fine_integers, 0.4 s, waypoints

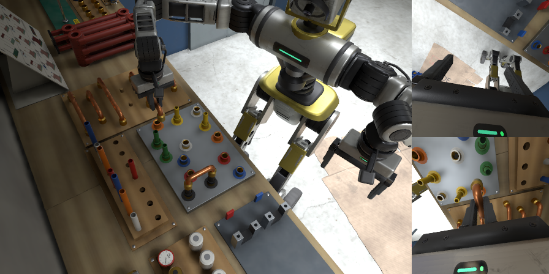R 423 -244 959, 0 0 -100, 96 -28 0, 14. L 320 310 1043, 0 0 -100, 0 -100 0, 110. Base. Camera 827 283 1682, -46 -37 -81, -66 75 4
42267,-24445,95873,25173,18793,-41,1427,32002,30998,104328,-31408,-7,-4,11000,0,0,0

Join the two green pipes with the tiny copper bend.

46781,-18645,95122,25149,18820,37,30,31996,31002,104329,-31417,-8,-7,11000,-11,-7,-3
